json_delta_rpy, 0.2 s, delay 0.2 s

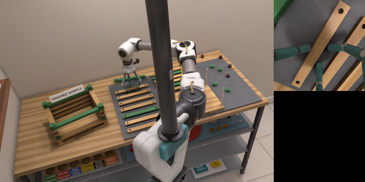R 617 -391 35, 0 0 -100, -85 53 0, 41, tips 0 -27 200, 24 14 200, -23 13 199. Base. Camera -364 437 1144, 56 -50 -66, -73 -68 -11

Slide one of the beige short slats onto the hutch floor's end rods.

{"arm": {"position": {"x": 0.4, "y": 0.1, "z": -0.6}, "rotation": {"roll": -0.1, "pitch": 0.2, "yaw": 0.0}}}
